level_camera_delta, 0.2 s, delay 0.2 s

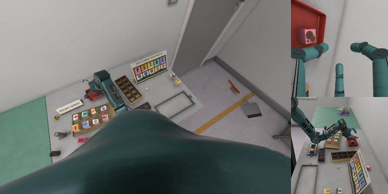R -377 570 403, -67 49 56, -4 -77 63, 53, tips 0 -35 153, 30 18 153, -30 17 152. Base. Camera 678, 0 89 45, 100 0 0

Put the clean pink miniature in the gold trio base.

R511491513526475491499t500499500i500500500m499500500 B500500500
